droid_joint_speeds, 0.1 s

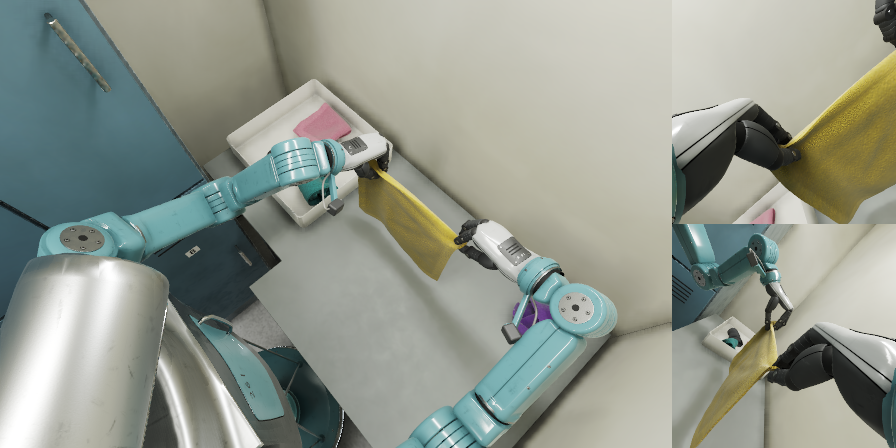R joints 59 13 -11 71 82 -90 -54, 575 -98 1089, 8 50 -86, 14 85 50, 0, tips 20 36 125, 21 52 126, 7 48 126. L joints 51 17 -32 115 12 -92 34, 573 123 1087, 34 -5 -94, -93 8 -35, 0, tips 19 -33 125, 22 -50 126, 4 -47 125. Torso joints 333. Base. Camera 258 -181 1744, 23 37 -90, 76 -64 -7

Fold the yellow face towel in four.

[0.00, 0.00, 0.00, 0.00, 0.00, 0.00, 0.00, 1.00, 0.000, 0.000, 0.000, 0.000, 0.000, 0.000, 0.000, 0.000, 0.000, 0.00, 0.01, 0.01, -0.02, 0.02, 0.02, -0.01, 1.00, 0.000, 0.000, 0.000, 0.000, 0.000, 0.000, 0.000, 0.000, 0.000, 0.000, 0.000, 0.000, 0.00]
